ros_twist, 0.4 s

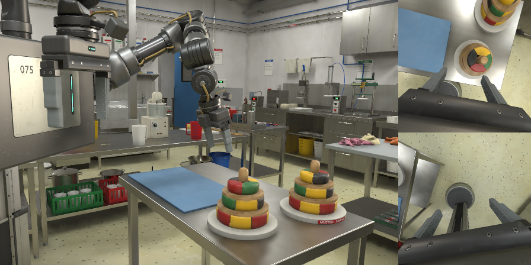R 346 -172 383, 0 0 -100, 0 -100 0, 110. L 468 331 247, 19 22 -96, 77 -64 1, 80. Base. Camera 680 -618 439, -28 95 -15, 96 29 2

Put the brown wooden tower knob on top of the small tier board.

right_twist: {linear: {x: 0.000, y: 0.000, z: 0.000}, angular: {x: 0.00, y: 0.00, z: 0.00}}
right_gripper: {position: 0.110}
left_twist: {linear: {x: -0.069, y: -0.003, z: 0.024}, angular: {x: -0.09, y: 0.08, z: 0.00}}
left_gripper: {position: 0.080}
cmd_vel: {linear: {x: 0.000, y: 0.000}, angular: {z: 0.000}}
